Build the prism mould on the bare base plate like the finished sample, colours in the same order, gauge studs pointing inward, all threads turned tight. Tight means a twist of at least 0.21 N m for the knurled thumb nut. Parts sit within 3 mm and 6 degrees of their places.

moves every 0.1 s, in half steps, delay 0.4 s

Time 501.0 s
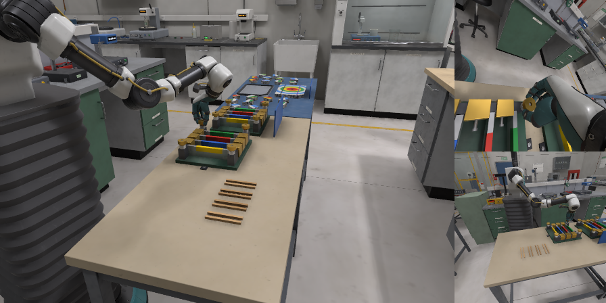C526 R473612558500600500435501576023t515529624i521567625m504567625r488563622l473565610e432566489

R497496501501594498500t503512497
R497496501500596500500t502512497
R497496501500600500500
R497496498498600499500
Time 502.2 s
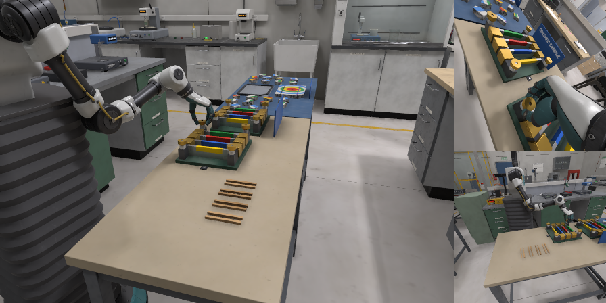C526 R473612559500600500596500527024t516529624i522568626m504567625r488563622l473565610e399583492

R498496496500598500500t501515496i499489497m500495499r500498500l500498500
R499494497500594500500
R498496499500586500500t501514496m500496499
R498496496500558500500
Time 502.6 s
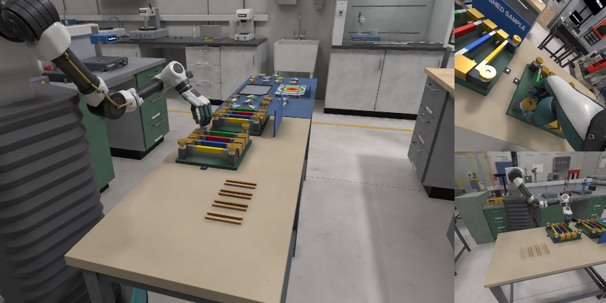C526 R473612559500600500590500457024t516528624i522568626m504567625r488563622l473565610e400575507

Rt501513497i499491498m500497499
Rt501513497
Rt501513497i499492498m500498499
Rt501512497i499493498
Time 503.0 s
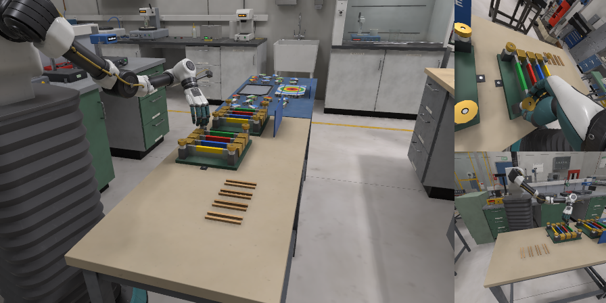C526 R473612559500600500546500411023t516528624i522567625m504565625r488561622l472563610e410560520

R497496498500500500500t500507499i499496499m500499500
Rt500501500i500499500m500500501
R497496498500484500500t500498500i500502500m500502500r500502500l500502500
R496496500500450500500t500497500i500504500m500504500r500505500l500505500
R496498500500420500500t500496500i500505500m500505500r500506500l500506500
